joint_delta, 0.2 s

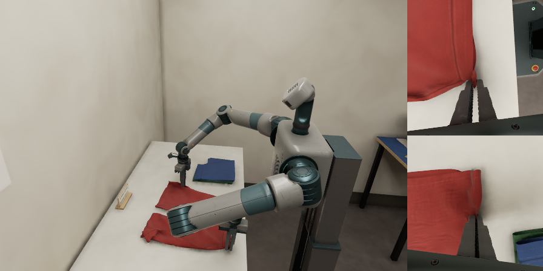R joints 82 51 -115 87 -94 58 -124, 606 -407 829, 0 0 -100, -31 -95 0, 3. L joints 75 14 -128 135 -134 77 43, 302 64 823, 7 0 -100, -100 0 -7, 10. Torso joints 810. Base. Camera 347 1053 1869, 8 -90 -42, -99 -10 3

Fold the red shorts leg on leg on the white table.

R515516505515505513494497 L500500500499500499499496
